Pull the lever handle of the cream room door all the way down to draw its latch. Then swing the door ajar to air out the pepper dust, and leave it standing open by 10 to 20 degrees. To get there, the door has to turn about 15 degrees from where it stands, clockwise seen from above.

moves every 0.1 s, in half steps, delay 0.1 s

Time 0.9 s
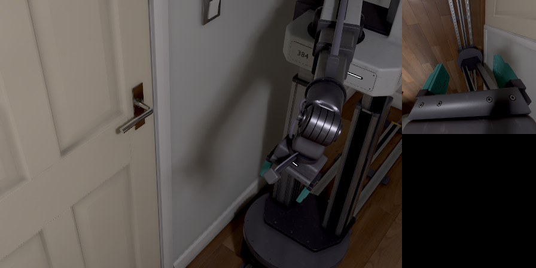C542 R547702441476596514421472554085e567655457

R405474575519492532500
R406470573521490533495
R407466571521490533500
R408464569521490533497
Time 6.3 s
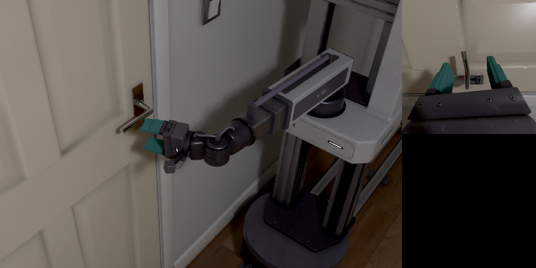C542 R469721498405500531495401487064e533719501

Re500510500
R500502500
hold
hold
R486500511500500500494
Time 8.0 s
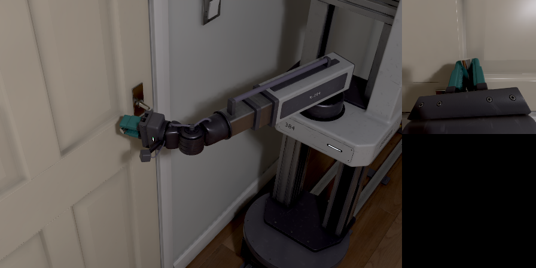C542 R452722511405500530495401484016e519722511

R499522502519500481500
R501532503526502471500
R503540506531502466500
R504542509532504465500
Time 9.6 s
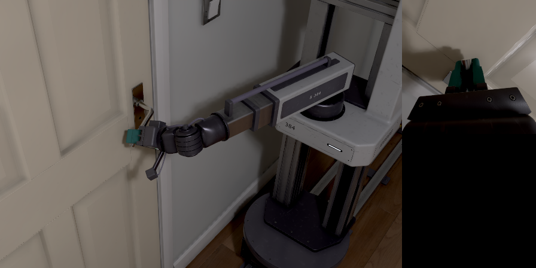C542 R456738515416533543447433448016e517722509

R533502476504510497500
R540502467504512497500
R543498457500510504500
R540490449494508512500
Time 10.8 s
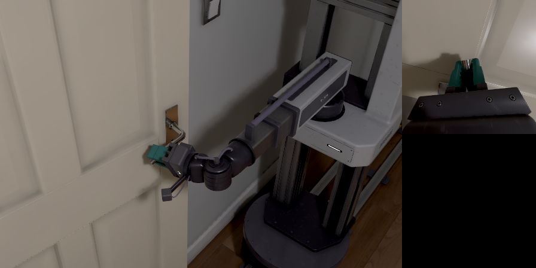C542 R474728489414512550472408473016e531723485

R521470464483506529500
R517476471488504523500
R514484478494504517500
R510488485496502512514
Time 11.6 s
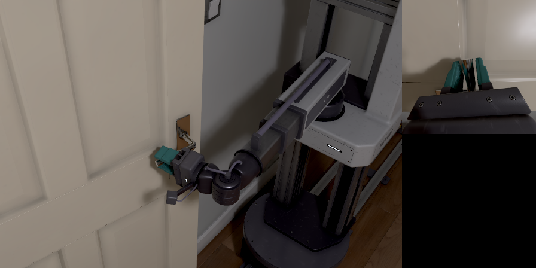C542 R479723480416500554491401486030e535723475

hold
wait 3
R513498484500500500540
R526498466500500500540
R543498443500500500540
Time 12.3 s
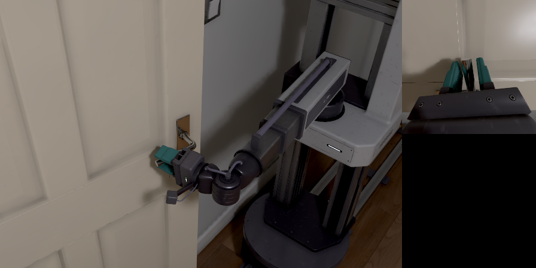C542 R480722479416499553492401486030e535723474

R550500429500500500540
R556500421500500500540
R555500425500500500540
R546500438500500500540
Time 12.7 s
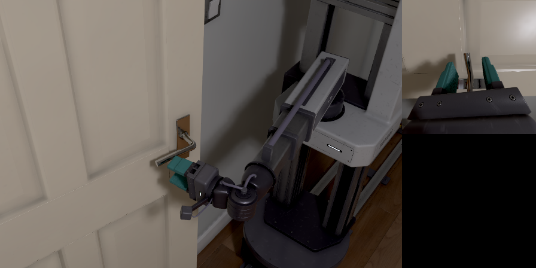C542 R489722467415499553492401486052e542723462

R532500456500500500533
R516500477
hold
hold
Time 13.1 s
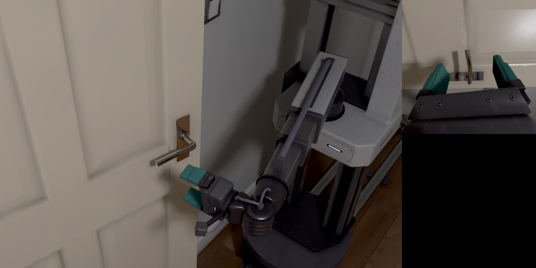C542 R496722457415499553492401486088e548723454

hold
hold
hold
hold
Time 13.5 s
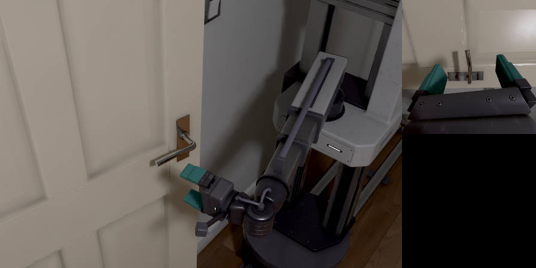C542 R496722457415499553492401486094e548723454

hold
hold
hold
hold
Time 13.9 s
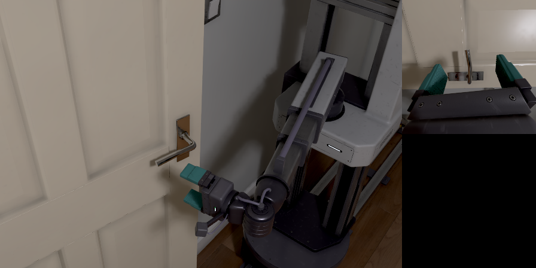C542 R496722457415499553492401486094e548723454

done
